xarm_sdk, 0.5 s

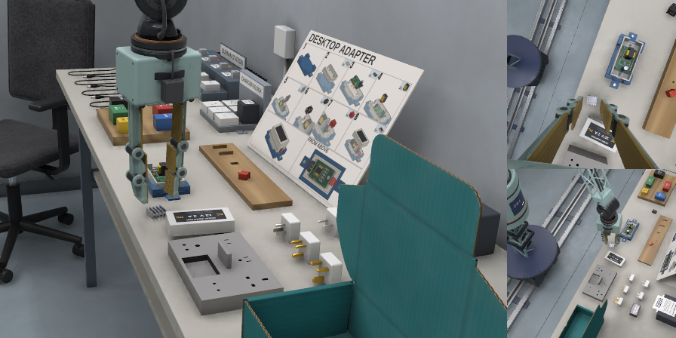R 757 6 61, -1 6 -100, 98 21 0, 46. Camera 493 -1105 525, 35 87 -35, 93 -36 4
arm.set_servo_cartesian([756.7, 6.0, 61.3, 179.8, -3.7, 102.0])
arm.set_gripper_position(220)

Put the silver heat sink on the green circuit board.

arm.set_servo_cartesian([761.0, -10.8, 62.2, 179.8, -17.4, 102.6])
